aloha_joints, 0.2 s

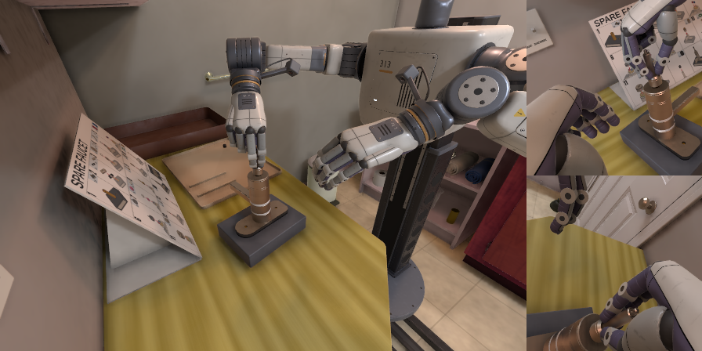R joints 96 30 -86 93 94 -56 2, 575 4 1066, 4 4 -100, 47 88 6, 2, tips 14 38 123, 22 55 125, 6 56 124, -10 42 56, -22 41 51. L joints 51 60 -41 136 56 -64 61, 474 130 1063, 16 -43 -89, -94 21 -27, 60, tips 15 -9 124, 21 -84 126, 4 -84 126, -12 -85 121, -28 -87 109. Torso joints 683. Base. Camera 781 407 1314, -40 -74 -54, -86 51 -6
[0.890, 1.053, -0.723, 2.380, 0.977, -1.116, 1.062, 0.63, 0.015, -0.009, 0.124, 0.021, -0.084, 0.126, 0.004, -0.084, 0.126, -0.012, -0.085, 0.121, -0.028, -0.087, 0.109, 1.676, 0.526, -1.509, 1.622, 1.633, -0.980, 0.030, 0.02, 0.014, 0.038, 0.123, 0.022, 0.055, 0.125, 0.006, 0.056, 0.124, -0.010, 0.042, 0.056, -0.022, 0.041, 0.051, 0.683, 0.000, 0.000, 0.000]

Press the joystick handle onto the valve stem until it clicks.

[0.893, 1.049, -0.725, 2.369, 0.981, -1.116, 1.055, 0.63, 0.015, -0.010, 0.124, 0.021, -0.085, 0.126, 0.004, -0.085, 0.126, -0.012, -0.085, 0.121, -0.028, -0.086, 0.110, 1.616, 0.600, -1.513, 1.720, 1.525, -0.840, 0.061, 0.00, 0.021, 0.076, 0.102, 0.019, 0.035, 0.115, 0.005, 0.037, 0.113, -0.011, 0.042, 0.057, -0.021, 0.041, 0.051, 0.683, 0.000, 0.000, 0.000]
